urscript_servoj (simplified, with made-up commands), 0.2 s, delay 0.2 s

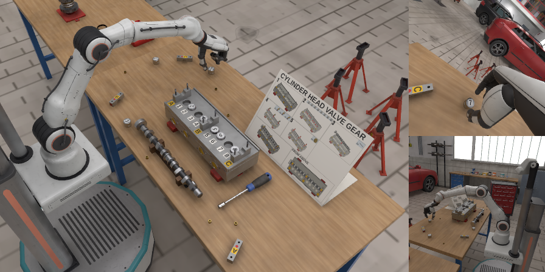R joints 1 33 77 -15 39 -3, 821 -3 56, 0 0 -100, 100 -9 0, 30, tips 21 31 176, 22 103 178, 9 62 105, -14 57 94, -31 55 85. Torso joints 377. Base. Camera -123 -1041 1178, 43 49 -76, 75 -66 0
servoj([0.0181, 0.5798, 1.3375, -0.2576, 0.6756, -0.0468])
rq_move(199)
set_thumb([0.021, 0.031, 0.176])
set_index([0.022, 0.103, 0.178])
set_middle([0.009, 0.062, 0.105])
set_ring([-0.014, 0.057, 0.094])
set_little([-0.031, 0.055, 0.085])
set_torso([0.377])
set_base([0.000, 0.000, 0.0000])

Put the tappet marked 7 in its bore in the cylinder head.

servoj([0.0158, 0.5974, 1.3603, -0.2533, 0.6291, -0.0235])
rq_move(229)
set_thumb([0.021, 0.043, 0.176])
set_index([0.022, 0.091, 0.178])
set_middle([0.008, 0.062, 0.105])
set_little([-0.030, 0.056, 0.085])
set_base([0.000, 0.000, -0.0001])
